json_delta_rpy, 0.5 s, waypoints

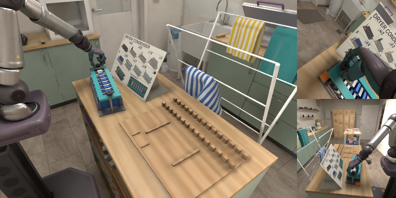R 467 292 129, -1 -1 -100, 93 36 -2, 38, tips 15 20 125, 24 74 125, 6 74 125, -9 41 66, -21 39 60. Base. Camera 285 -803 639, 36 72 -59, 90 -44 0

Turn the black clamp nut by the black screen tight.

{"arm": {"position": {"x": 0.4, "y": 1.2, "z": 1.1}, "rotation": {"roll": 0.5, "pitch": -0.4, "yaw": 42.5}, "grip": 0.41, "thumb": {"thumb_x": 0.0, "thumb_y": -1.0, "thumb_z": 0.0}, "index": {"index_x": 0.0, "index_y": 0.4, "index_z": 0.0}, "middle": {"middle_x": 0.0, "middle_y": 0.1, "middle_z": 0.0}, "ring": {"ring_x": 0.0, "ring_y": -0.7, "ring_z": 0.0}, "little": {"little_x": 0.3, "little_y": -0.2, "little_z": 0.1}}, "base": {"forward": -0.1, "left": -0.1, "turn_left": 0.0}}
